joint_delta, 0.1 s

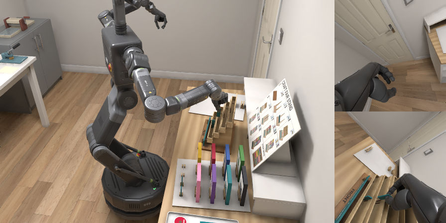R joints -23 74 24 107 97 -57 -49, 389 -430 188, 20 -8 -98, 63 77 7, 0, tips 15 40 124, 17 54 125, 7 45 62, -10 43 56, -22 42 51. L joints 134 95 -108 118 84 -80 24, 368 430 361, 0 0 -100, -100 0 0, 16, tips 15 -31 124, 24 -62 126, 6 -63 125, -10 -40 66, -21 -39 60. Torso joints 376. Base. Camera -343 -1623 1128, 28 77 -57, 94 -35 -1

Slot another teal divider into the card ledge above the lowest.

R504502483494488517483500t502509497i502489496m500500500r500500500l501499501 L500500500500500500500499t500500500r500500500l500501500 B500500500
